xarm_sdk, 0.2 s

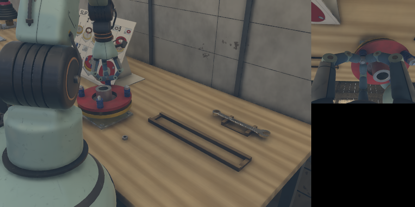R 341 331 105, 0 0 -100, -47 -88 0, 13, tips 0 -15 132, 13 7 133, -12 7 132. Base. Camera -217 -504 544, 61 63 -48, 72 -70 0
arm.set_servo_cartesian([340.7, 330.7, 105.5, -179.9, 0.1, -28.3])
arm.set_gripper_position(77)
arm.move_thumb(0.0, -15.1, 132.2)
arm.move_index(12.9, 6.8, 132.8)
arm.move_middle(-11.7, 7.2, 132.4)
base.move(0.0, 0.0, 0.0)

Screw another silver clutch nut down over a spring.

arm.set_servo_cartesian([340.3, 331.1, 105.3, -180.0, -0.2, -28.4])
arm.set_gripper_position(114)
arm.move_thumb(0.0, -19.2, 132.1)
arm.move_index(15.4, 8.8, 132.8)
arm.move_middle(-15.2, 9.2, 132.4)
base.move(0.0, 0.1, 0.0)
